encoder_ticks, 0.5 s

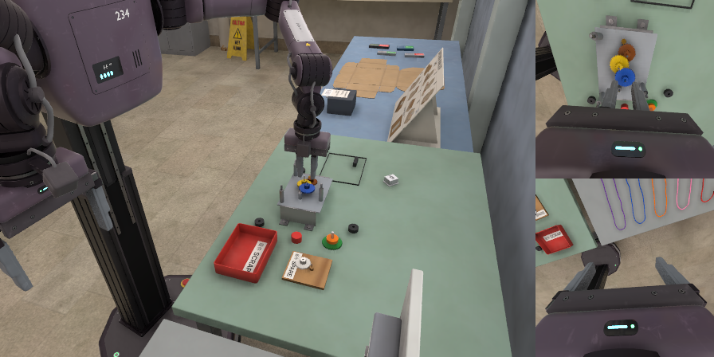R joints -17 127 18 114 -72 31 131, 417 -358 360, 0 0 -100, 0 -100 0, 110. L joints 86 53 -108 100 -69 -7 59, 451 259 117, 0 0 -100, 98 21 0, 24. Torso joints 866. Base. Camera 845 -512 711, -46 68 -58, 85 53 -5
1859,3498,2257,3349,1233,2403,3540,110,3021,2650,819,3190,1262,1974,2718,24,866,0,0,2048

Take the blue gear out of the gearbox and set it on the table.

1860,3497,2257,3350,1232,2403,3540,110,3014,2647,817,3184,1269,1970,2716,24,866,0,0,2048
